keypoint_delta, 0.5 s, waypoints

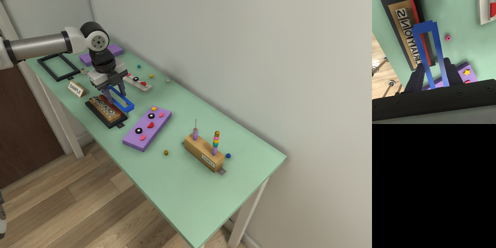R -232 543 670, 8 99 7, 72 -10 69, 41. Base. Camera 629, 1 71 70, 100 -1 0

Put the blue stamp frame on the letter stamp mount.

R439525509508500508494501495
